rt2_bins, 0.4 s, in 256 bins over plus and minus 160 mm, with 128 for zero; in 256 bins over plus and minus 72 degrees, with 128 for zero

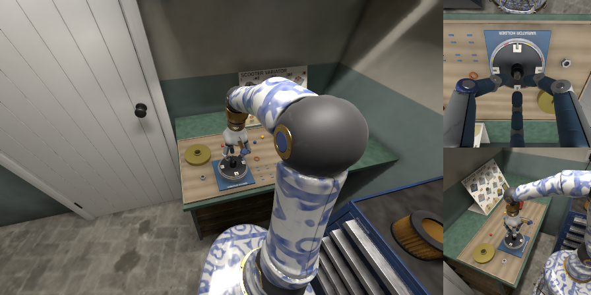R 450 27 132, 0 0 -100, 41 91 0, 27, tips 0 -24 145, 17 10 144, -18 10 145. Base. Head -8 47. Camera 19 140 645, 68 -10 -73, -14 -99 0

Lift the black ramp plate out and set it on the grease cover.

0 128 128 94 128 128 128 190 128 121 131 140 135 133 117 134 132 128 128 128 128 128
